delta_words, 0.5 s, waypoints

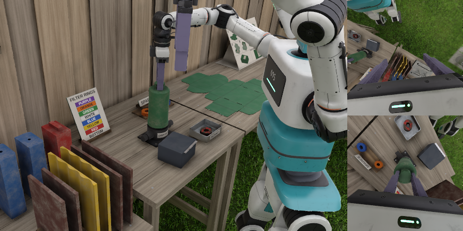R -22 569 1256, -1 100 0, 11 0 -99, 41. L 30 249 721, 0 100 0, 0 0 -100, 128. Base. Camera 822, 3 49 87, 100 -6 0

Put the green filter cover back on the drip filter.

R right 1 down 2 near 1 cw 59 close 10 L right 0 B500500500
